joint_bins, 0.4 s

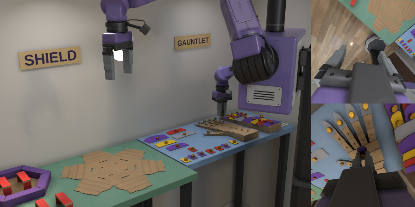R joints 133 99 20 106 -83 -77 80, 359 -487 86, -1 1 -100, -70 -72 0, 14. L joints 161 -15 -35 102 49 -86 -14, 445 382 467, 0 0 -100, 0 -100 0, 94. Torso joints 833. Base. Camera -135 1314 687, 42 -86 -28, -90 -44 -2

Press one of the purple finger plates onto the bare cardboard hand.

72 64 127 75 189 199 46 28 129 127 128 129 128 128 128 255 128 128 128 128
